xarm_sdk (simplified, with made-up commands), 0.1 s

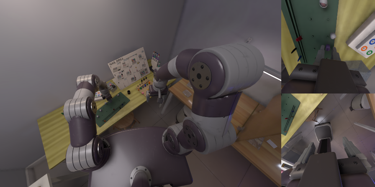R 317 -150 1115, 0 0 -100, 0 -100 0, 94. L 520 217 824, 0 0 -100, 86 51 0, 25. Base. Camera 12 -9 1676, 53 -8 -84, -14 -99 0
right.set_servo_cartesian([316.5, -149.7, 1115.0, 180.0, 0.1, 0.0])
right.set_gripper_position(850)
left.set_servo_cartesian([520.3, 217.4, 823.8, -179.9, 0.0, 120.4])
left.set_gripper_position(229)
base.move(0.0, 0.0, 0.0)

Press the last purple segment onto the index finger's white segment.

right.set_servo_cartesian([316.5, -150.0, 1114.9, 180.0, 0.1, 0.0])
left.set_servo_cartesian([520.3, 217.7, 810.8, -179.9, 0.0, 120.4])
